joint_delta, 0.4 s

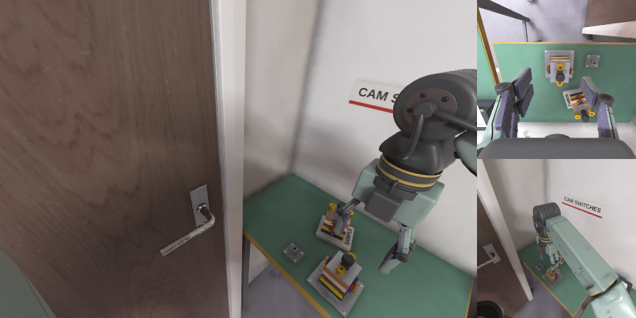R joints 75 111 -54 124 -51 105 78, 527 -25 236, 0 0 -100, 30 95 0, 70. Torso joints 617. Base. Camera 231 48 547, 70 46 -55, 54 -84 0

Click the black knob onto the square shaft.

R502502506499509504502500 B500500500
